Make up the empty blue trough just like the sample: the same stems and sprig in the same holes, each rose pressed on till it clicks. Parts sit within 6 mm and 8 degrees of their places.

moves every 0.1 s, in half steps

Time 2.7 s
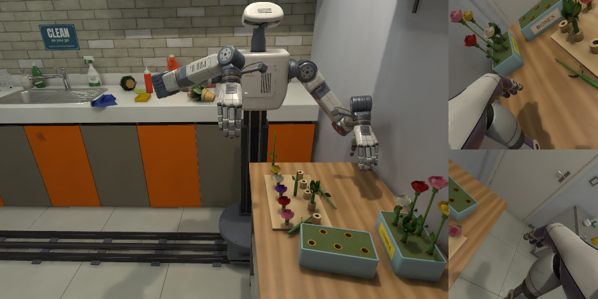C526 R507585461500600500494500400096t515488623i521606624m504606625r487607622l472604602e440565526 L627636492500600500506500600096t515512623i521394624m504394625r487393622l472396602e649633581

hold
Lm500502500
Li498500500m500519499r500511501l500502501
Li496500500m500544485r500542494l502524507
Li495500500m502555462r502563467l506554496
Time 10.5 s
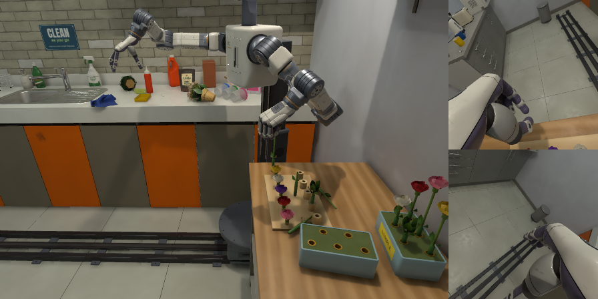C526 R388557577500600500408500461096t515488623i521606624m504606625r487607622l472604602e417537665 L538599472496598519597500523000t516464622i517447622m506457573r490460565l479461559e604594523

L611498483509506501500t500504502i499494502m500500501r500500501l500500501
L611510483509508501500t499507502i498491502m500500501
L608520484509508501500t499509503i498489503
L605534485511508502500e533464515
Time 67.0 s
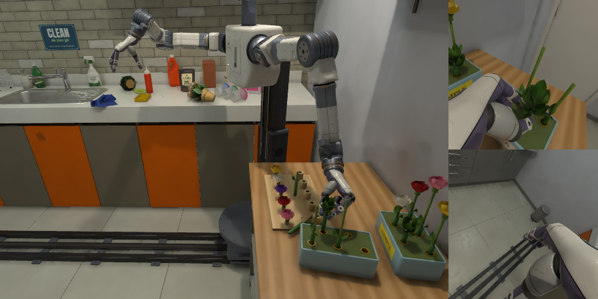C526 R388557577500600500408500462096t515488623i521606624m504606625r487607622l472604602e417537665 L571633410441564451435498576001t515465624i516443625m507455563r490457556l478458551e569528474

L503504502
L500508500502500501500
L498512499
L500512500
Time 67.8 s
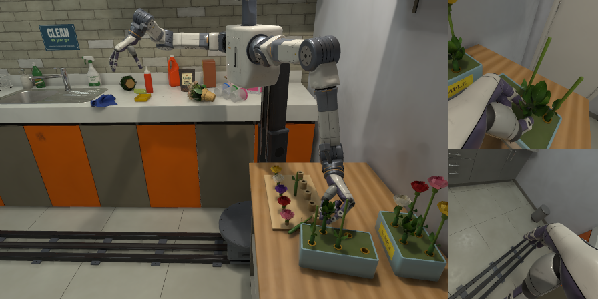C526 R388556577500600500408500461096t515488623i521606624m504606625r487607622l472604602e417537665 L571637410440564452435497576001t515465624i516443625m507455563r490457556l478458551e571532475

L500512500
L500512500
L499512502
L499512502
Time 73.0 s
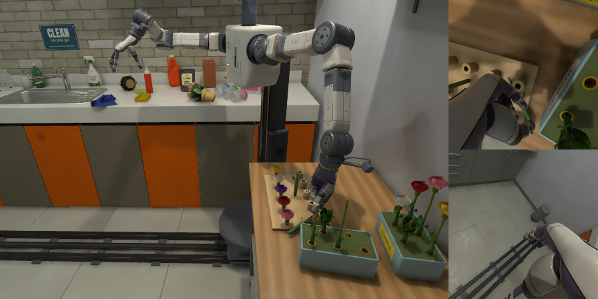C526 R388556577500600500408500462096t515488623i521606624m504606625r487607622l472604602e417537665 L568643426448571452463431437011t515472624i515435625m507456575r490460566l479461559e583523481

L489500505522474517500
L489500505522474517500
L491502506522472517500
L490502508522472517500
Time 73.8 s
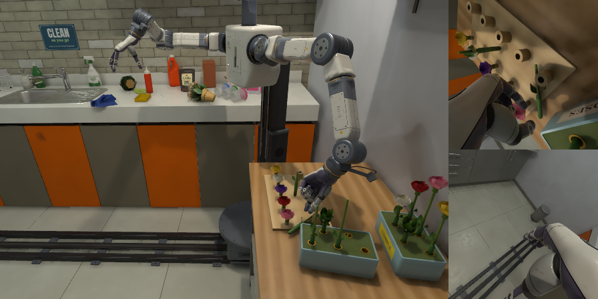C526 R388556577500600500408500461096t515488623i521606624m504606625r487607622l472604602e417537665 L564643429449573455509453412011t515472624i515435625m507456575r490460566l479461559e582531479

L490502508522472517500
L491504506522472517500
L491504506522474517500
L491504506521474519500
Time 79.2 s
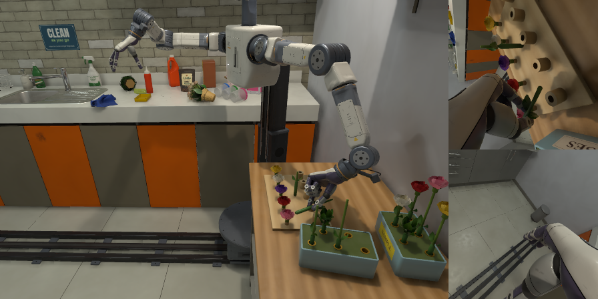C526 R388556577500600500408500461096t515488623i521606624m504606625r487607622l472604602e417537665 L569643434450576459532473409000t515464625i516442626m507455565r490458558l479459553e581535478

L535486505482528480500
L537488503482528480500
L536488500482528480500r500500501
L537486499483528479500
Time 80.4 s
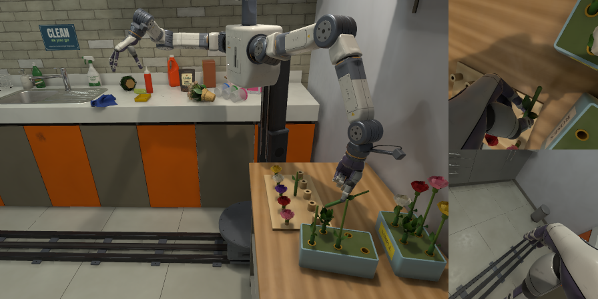C526 R388557577500600500408500462096t515488623i521606624m504606625r487607622l472604602e417536665 L592635431458579456459440431000t515464625i516442626m507455565r490458559l479459553e584517483

L529484479483528479500
L525484474483526479500
L522486471482526480500
L519486469480528479500
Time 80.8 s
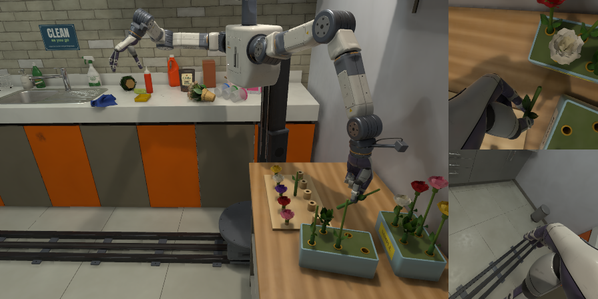C526 R388557577500600500408500462096t515488623i521606624m504606625r487607622l472604602e417536665 L598632426460580454438440450000t515464625i516442626m507455565r490458559l479459553e582514483

L515486467480528479500
L511486466482528480500
L509486465482528480500
L506488463480528479500
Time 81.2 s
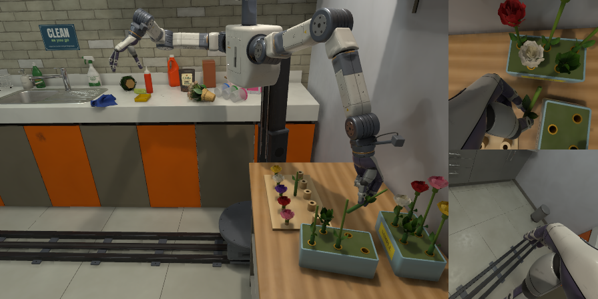C526 R388556577500600500408500462096t515488623i521606624m504606625r487607622l472604602e417536665 L601629418462579452421445473000t515464625i516442626m507455565r490458559l479459553e580513482

L503488463480528479500
L498490464482528480500t501490497i502510497r500500499
L496490463482528480500t501491498i502509498
L494492462481526482500
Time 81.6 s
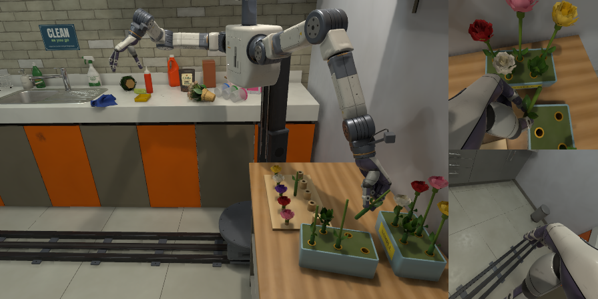C526 R388556577500600500408500462096t515488623i521606624m504606625r487607622l472604602e417536665 L601626410463578449410456498000t515464625i516442627m507455565r490458558l479459553e575513480

L493494461479526481500
L490496462480528479500
L489496463482528480500i501510497
L487498462482528480500i501509497
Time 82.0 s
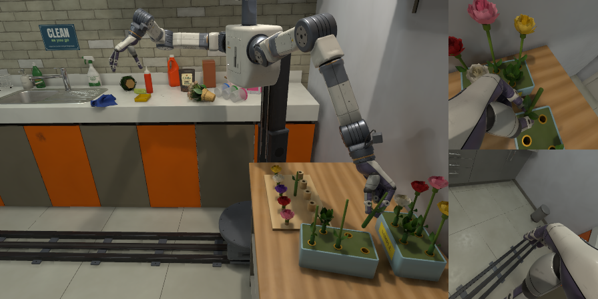C526 R388557577500600500408500462096t515488623i521606624m504606625r487607622l472604602e417536665 L598625402463575446407470522001t516464625i516442627m507455565r490458558l479459553e566518476

L488500465480528479500
L487504467480528479500i501509497
L485508465481526482500
L484514470481526482500
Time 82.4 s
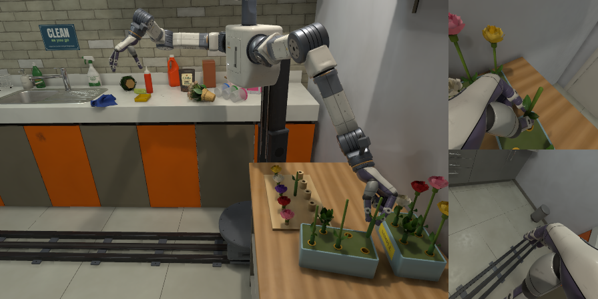C526 R388557577500600500408500462096t515488623i521606624m504606625r487607622l472604602e417536665 L595626395462573443411488543001t516464625i516442627m507455565r490458558l479459553e562525473

L489522478482524483500
L493528485489516488500t501490497i501510497
L494530491495508494500t501491497i501509497
L496520495
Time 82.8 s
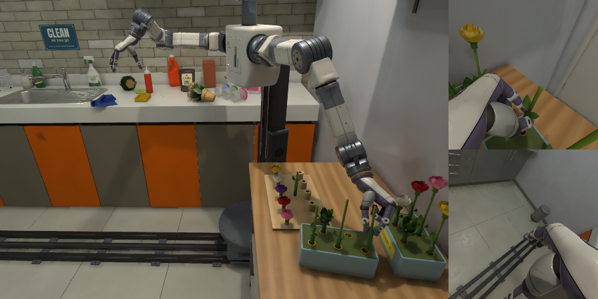C526 R388556577500600500408500461096t515488623i521606624m504606625r487607622l472604602e417536665 L593631391462572442416500555000t516464625i516442627m507455565r490458558l479459553e565533473

hold
hold
hold
L501498503499500504500
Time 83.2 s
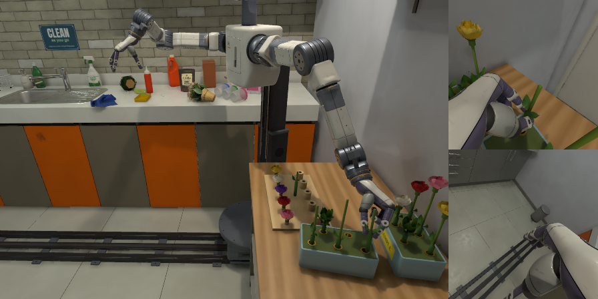C526 R388557577500600500408500462096t515488623i521606624m504606625r487607622l472604602e417536665 L593632391462572442417500555000t516464625i516442626m507455565r490458558l479459553e566534473

L501498506502498511500
L500500507502498511500
L499502504501500506500
L499506502
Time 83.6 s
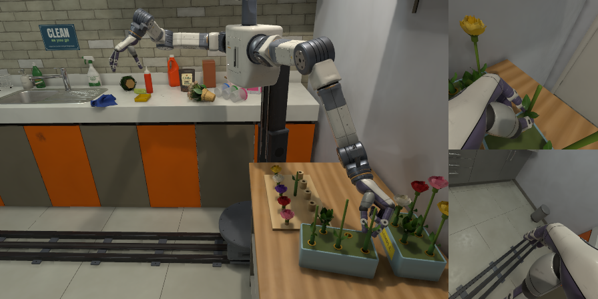C526 R388556577500600500408500462096t515488623i521606624m504606625r487607622l472604602e417536665 L593632392458570442416494554000t516464625i516442626m507455565r490458558l479459553e567533473

L500510500
L501512498
L501514498
L500512500
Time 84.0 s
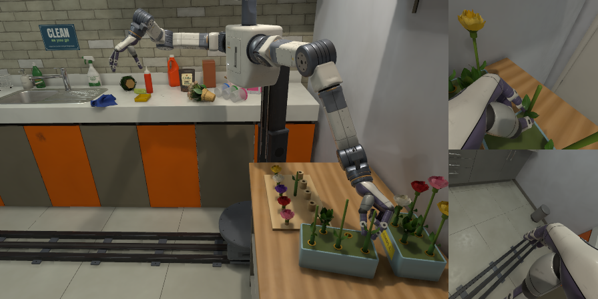C526 R388557577500600500408500462096t515488623i521606624m504606625r487607622l472604602e417536665 L593635392458570442416494555000t516464625i516442626m507455565r490458558l479459553e569535474

L500510500
L500512500
L502512501
L500512500t499491497m500501501
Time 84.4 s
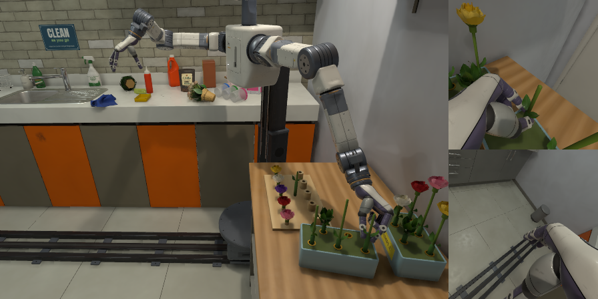C526 R388557577500600500408500462096t515488623i521606624m504606625r487607622l472604602e417536665 L593637392458570442416494555000t516464625i516442626m507455565r490458558l479459553e571537474

L500512500
L500512500
L500512500
L499512502
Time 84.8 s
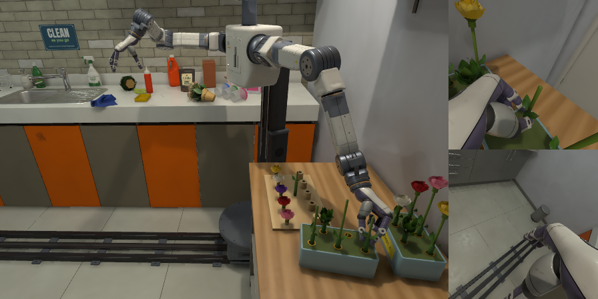C526 R388556577500600500408500462096t515488623i521606624m504606625r487607622l472604602e417536665 L593639392458570442416494555000t515464625i516442626m507456566r490458558l479459553e573539475

L499512502
L500512500
L500512500
L500510500
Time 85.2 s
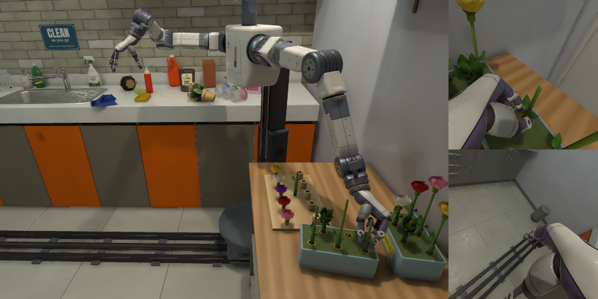C526 R388557577500600500408500461096t515488623i521606624m504606625r487607622l472604602e417536665 L593642392458570442416494555000t515464625i516442626m507456566r490458558l479459553e575542475

L500504500
hold
hold
hold
L502500501t500496499i501505499
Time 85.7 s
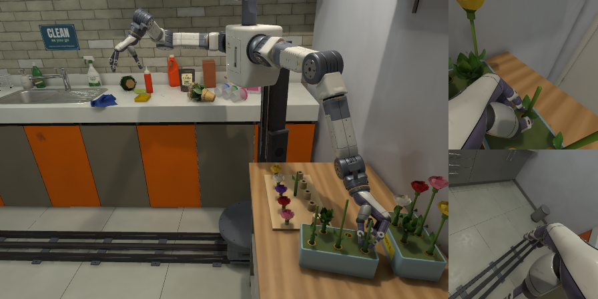C526 R388557577500600500408500462096t515488623i521606624m504606625r487607622l472604602e417536665 L593643392458570442416494555000t515464625i516442626m507456566r490458558l479459553e575542476

Lt500501500i500501500
Lt500502500i500498500
Lt500504500i500496500
Lt500510500i499490499m500500502r500500502l500500502
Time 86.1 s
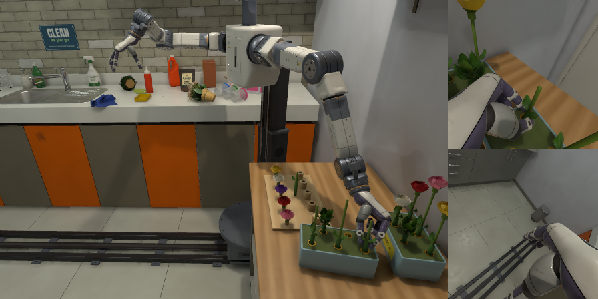C526 R388557577500600500408500462096t515488623i521606624m504606625r487607622l472604602e417536665 L593643392458570442416494555004t515466625i516440627m507456566r490458558l479459553e575542476

Lt500508500i499491499m500501503r500501504l500500503
Li499495499m500502504r500501504
Lm500501504r500501504
L504498508i500501500r500501503l500500502
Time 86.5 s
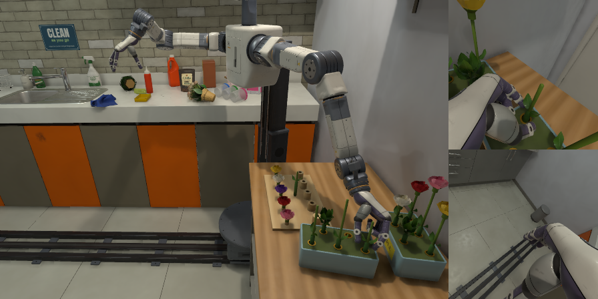C526 R388557577500600500408500462096t515488623i521606624m504606625r487607622l472604602e417536665 L593643392458570442416494555014t515474625i515432626m507458571r490459563l478459556e575542476

L511496520r500501503
L515494532m499499502
L511490544t500499500l500501501
L503484556
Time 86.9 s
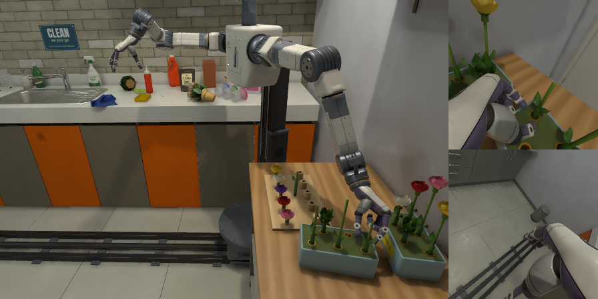C526 R388556577500600500408500462096t515488623i521606624m504606625r487607622l472604602e417536665 L595641398458570442416494555015t515474625i515432626m506457573r490460566l478460558e572539474

L494482566m500499501
L486484578500502500500l501500501e475466495
L481490591501504498500e482470498
L477496601499504497500l501500501
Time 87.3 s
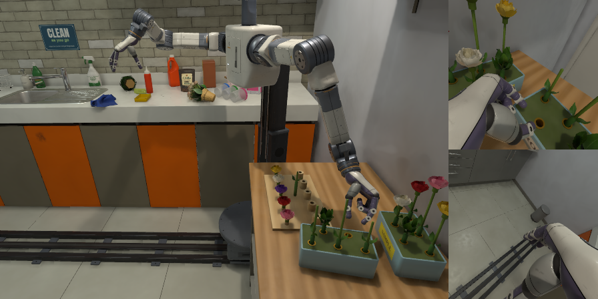C526 R388557577500600500408500462096t515488623i521606624m504606625r487607622l472604602e417536665 L593638414458570443417495555014t515473625i515432626m506456574r490460566l479460559e566531473

L476498607l500501501
L474500606498504499500
L475502604
L476502607500504500500
